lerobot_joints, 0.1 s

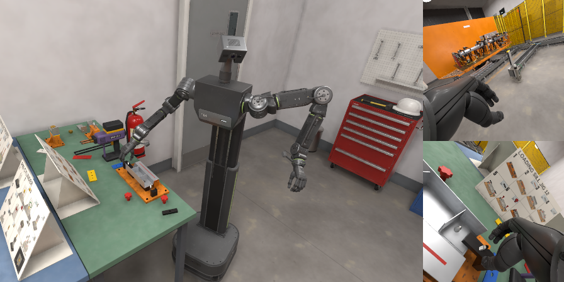R joints -41 38 18 113 15 -45 31, 306 -462 88, -1 -12 -99, 94 -34 3, 34, tips 12 16 104, 20 62 106, 5 63 106, -9 34 55, -18 33 50. L joints 51 126 -125 129 108 35 1, 188 481 223, 37 -16 -91, -76 -61 -20, 18, tips 12 -24 105, 17 -55 105, 3 -54 105, -10 -55 102, -23 -56 92. Torso joints 934. Base. Camera 1304 507 1009, -80 -35 -49, -44 89 10
{"right_j1.pos": -41.4, "right_j2.pos": 37.6, "right_j3.pos": 17.9, "right_j4.pos": 112.7, "right_j5.pos": 15.3, "right_j6.pos": -44.8, "right_j7.pos": 31.4, "right_grip.pos": 42, "right_thumb_x.pos": 12.3, "right_thumb_y.pos": 16.4, "right_thumb_z.pos": 104.5, "right_index_x.pos": 19.8, "right_index_y.pos": 62.3, "right_index_z.pos": 105.8, "right_middle_x.pos": 5.5, "right_middle_y.pos": 62.7, "right_middle_z.pos": 105.5, "right_ring_x.pos": -8.5, "right_ring_y.pos": 34.3, "right_ring_z.pos": 54.8, "right_little_x.pos": -17.8, "right_little_y.pos": 33.3, "right_little_z.pos": 49.7, "left_j1.pos": 50.5, "left_j2.pos": 125.9, "left_j3.pos": -125.5, "left_j4.pos": 129.0, "left_j5.pos": 108.2, "left_j6.pos": 35.0, "left_j7.pos": 0.5, "left_grip.pos": 22, "left_thumb_x.pos": 12.2, "left_thumb_y.pos": -24.0, "left_thumb_z.pos": 104.6, "left_index_x.pos": 17.5, "left_index_y.pos": -54.8, "left_index_z.pos": 105.2, "left_middle_x.pos": 3.0, "left_middle_y.pos": -54.4, "left_middle_z.pos": 105.1, "left_ring_x.pos": -10.5, "left_ring_y.pos": -55.0, "left_ring_z.pos": 102.0, "left_little_x.pos": -22.8, "left_little_y.pos": -56.2, "left_little_z.pos": 92.0, "t1.pos": 934.2, "forward.pos": 0.0, "left.pos": 0.0, "turn_left.pos": 0.0}

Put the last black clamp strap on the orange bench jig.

{"right_j1.pos": -48.0, "right_j2.pos": 34.9, "right_j3.pos": 25.5, "right_j4.pos": 118.4, "right_j5.pos": 19.0, "right_j6.pos": -37.3, "right_j7.pos": 32.3, "right_grip.pos": 47, "right_thumb_x.pos": 12.3, "right_thumb_y.pos": 14.6, "right_thumb_z.pos": 104.5, "right_index_x.pos": 19.7, "right_index_y.pos": 63.5, "right_index_z.pos": 105.8, "right_middle_x.pos": 5.5, "right_middle_y.pos": 64.4, "right_middle_z.pos": 105.5, "right_ring_x.pos": -8.6, "right_ring_y.pos": 34.4, "right_ring_z.pos": 55.1, "right_little_x.pos": -18.0, "right_little_y.pos": 33.1, "right_little_z.pos": 49.0, "left_j1.pos": 50.6, "left_j2.pos": 125.9, "left_j3.pos": -125.5, "left_j4.pos": 129.0, "left_j5.pos": 108.1, "left_j6.pos": 35.0, "left_j7.pos": 0.6, "left_grip.pos": 23, "left_thumb_x.pos": 12.2, "left_thumb_y.pos": -24.1, "left_thumb_z.pos": 104.6, "left_index_x.pos": 17.4, "left_index_y.pos": -54.9, "left_index_z.pos": 105.8, "left_middle_x.pos": 3.0, "left_middle_y.pos": -54.3, "left_middle_z.pos": 105.1, "left_ring_x.pos": -10.4, "left_ring_y.pos": -55.3, "left_ring_z.pos": 102.0, "left_little_x.pos": -22.8, "left_little_y.pos": -56.3, "left_little_z.pos": 92.1, "t1.pos": 934.1, "forward.pos": 0.0, "left.pos": -0.2, "turn_left.pos": 0.0}
